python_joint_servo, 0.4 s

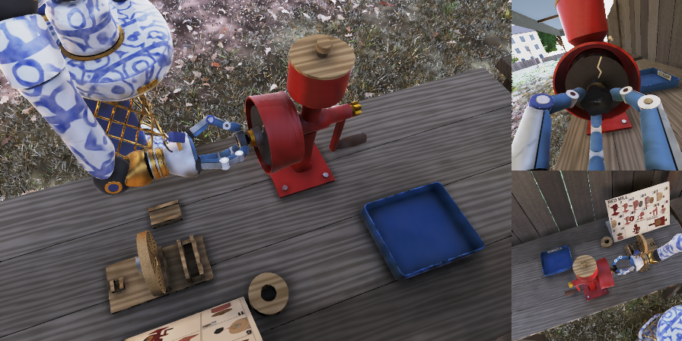R joints 31 61 9 104 85 83 -32, 555 66 170, 39 92 -1, 67 -29 -68, 39, tips 0 -27 145, 24 16 146, -24 13 146. Torso joints 582. Base. Camera 902 -194 734, -40 36 -84, 67 74 -1
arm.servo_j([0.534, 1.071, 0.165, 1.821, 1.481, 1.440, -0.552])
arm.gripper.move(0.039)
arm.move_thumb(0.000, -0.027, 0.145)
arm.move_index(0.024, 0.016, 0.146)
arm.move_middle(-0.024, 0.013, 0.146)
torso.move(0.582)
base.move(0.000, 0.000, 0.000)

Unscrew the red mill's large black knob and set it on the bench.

arm.servo_j([0.567, 1.077, 0.200, 1.814, 1.452, 1.415, -1.426])
arm.gripper.move(0.024)
arm.move_thumb(0.000, 0.002, 0.131)
arm.move_index(-0.011, -0.009, 0.121)
arm.move_middle(0.012, -0.006, 0.121)
